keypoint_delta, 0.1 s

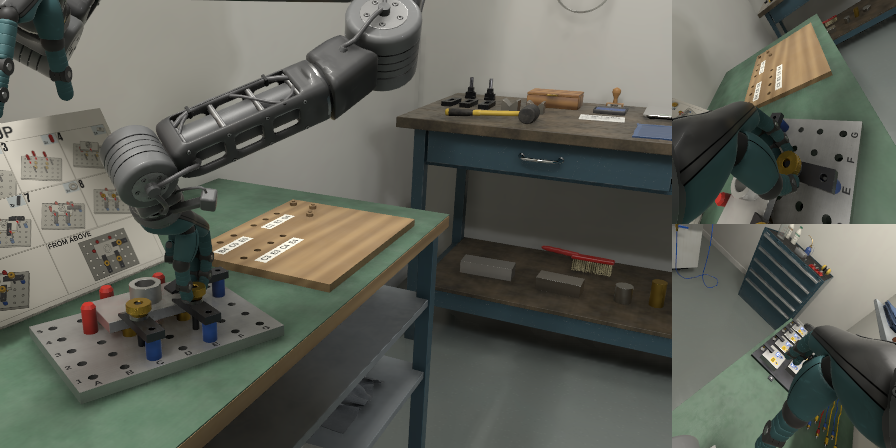R -296 101 669, 0 100 0, -22 0 -97, 96, tips 15 -12 123, 21 106 124, 4 106 125, -13 107 122. L -194 388 868, 0 100 0, -14 0 -99, 25, tips 16 -27 124, 24 -67 125, 6 -66 124, -10 -42 57. Base. Camera 471, 0 32 95, 100 -1 0

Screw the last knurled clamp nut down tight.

R500500500501500501501501501 L500498501489501520513501479t501485496i499507498m500505498r500500500 B500500500
